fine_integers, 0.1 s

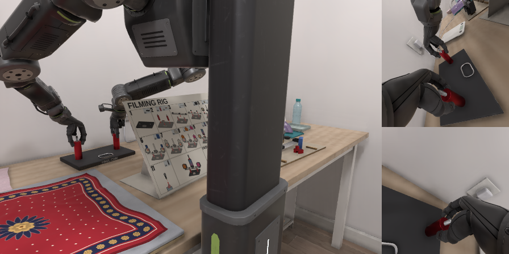R 596 -107 83, 0 1 -100, 94 -35 0, 25, tips 9 19 105, 20 58 106, 5 56 105, -8 34 49, -18 34 43. L 589 65 83, 0 2 -100, -34 94 2, 25, tips 12 -21 104, 20 -59 106, 5 -59 106, -8 -33 48, -18 -33 44. Base. Camera -361 460 356, 66 -72 -22, -74 -67 1
59641,-10745,8276,-25728,-17930,-85,2503,883,1921,10491,1967,5782,10571,509,5587,10535,-795,3410,4866,-1804,3410,4340,58886,6458,8293,5455,-30929,-330,2528,1205,-2146,10426,2048,-5923,10566,535,-5946,10581,-756,-3324,4819,-1809,-3306,4370,0,0,0

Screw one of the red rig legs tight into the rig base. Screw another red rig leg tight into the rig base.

59562,-10817,8305,-21639,-22675,-59,3059,1083,1666,10491,1965,6118,10553,510,6038,10527,-804,3430,4886,-1764,3375,4383,58708,6331,8364,11551,-29189,-96,3052,1219,-1910,10431,2073,-6102,10562,537,-6221,10580,-755,-3322,4814,-1790,-3299,4365,12,-2,-2
